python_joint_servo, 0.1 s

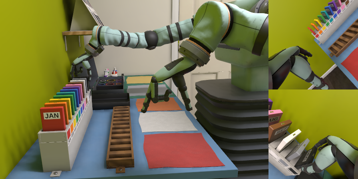R joints 72 29 -49 67 65 -86 72, 661 -101 161, 0 0 -100, 100 0 0, 35, tips 13 7 105, 13 71 106, 5 38 53. L joints 0 71 11 132 84 -92 64, 390 370 182, 0 0 -100, -100 0 0, 61, tips 13 11 103, 13 -89 104, 5 -37 62. Torso joints 281. Base. Camera 480 829 345, -4 -97 -25, -100 5 -3
right.servo_j([1.262, 0.506, -0.862, 1.166, 1.132, -1.503, 1.260])
right.gripper.move(0.035)
right.move_thumb(0.013, 0.007, 0.105)
right.move_index(0.013, 0.071, 0.106)
right.move_middle(0.005, 0.038, 0.053)
left.servo_j([-0.007, 1.238, 0.197, 2.307, 1.468, -1.602, 1.118])
left.gripper.move(0.061)
left.move_thumb(0.013, 0.011, 0.103)
left.move_index(0.013, -0.089, 0.104)
left.move_middle(0.005, -0.037, 0.062)
torso.move(0.281)
base.move(0.000, 0.000, 0.000)

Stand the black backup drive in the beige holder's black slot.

right.servo_j([1.262, 0.506, -0.862, 1.166, 1.133, -1.504, 1.261])
right.gripper.move(0.039)
right.move_thumb(0.013, 0.004, 0.105)
right.move_index(0.013, 0.074, 0.105)
left.move_thumb(0.012, 0.011, 0.104)
left.move_index(0.012, -0.089, 0.104)
